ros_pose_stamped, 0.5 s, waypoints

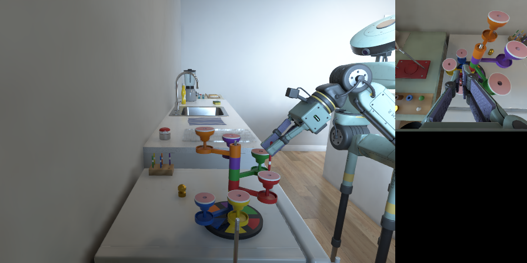R 669 375 1098, 71 0 -71, 0 -100 0, 4. Base. Camera 867 972 1292, -1 -97 -25, -100 1 0
pose: {position: {x: 0.6690, y: 0.3755, z: 1.0977}, orientation: {x: 0.924, y: 0.000, z: 0.382, w: 0.001}}
gripper: {position: 0.0043}
base: {forward: 0.0000, left: 0.0000, turn_left: 0.000}

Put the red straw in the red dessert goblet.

pose: {position: {x: 0.6674, y: 0.3755, z: 1.0917}, orientation: {x: 0.923, y: 0.003, z: 0.384, w: 0.008}}
gripper: {position: 0.0000}
base: {forward: 0.0002, left: 0.0002, turn_left: 0.000}
